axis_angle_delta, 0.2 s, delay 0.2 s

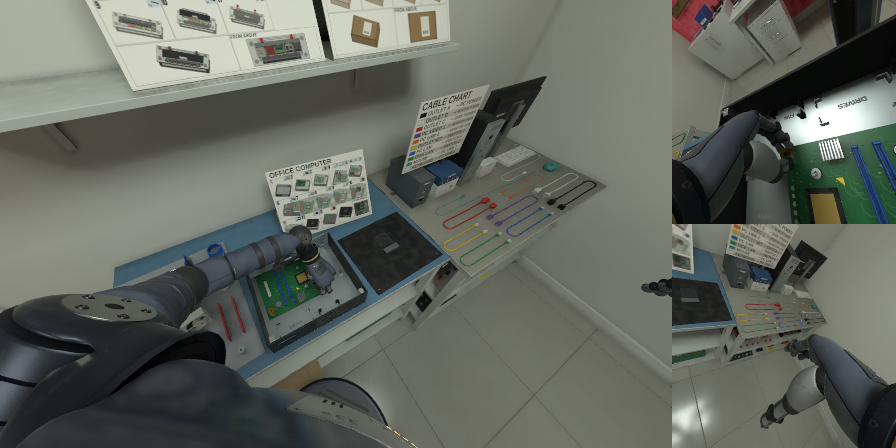R 408 -409 434, 0 0 -100, 100 0 0, 96, tips 15 -12 123, 21 106 124, 4 106 125, -13 107 122, -28 104 102. L 419 211 42, 5 12 -99, 36 92 13, 9, tips 18 -34 124, 24 -56 123, 5 -59 125, -10 -42 56, -22 -41 51. Base. Camera 121 29 788, 60 24 -76, 37 -93 0

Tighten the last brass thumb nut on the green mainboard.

right position: 0.1 -0.1 -0.1; rotation: 0.45 0.89 0.03 0.1
left position: 0.2 -0.2 0.0; rotation: 0.00 0.00 -1.00 56.4; gripper: 0.0; thumb: -0.7 -2.0 -0.8; index: -0.1 0.4 -0.1; middle: 0.0 1.1 -0.5; ring: 0.0 -0.1 0.0; little: 0.0 0.0 0.0
base: 0.0 0.0 0.0
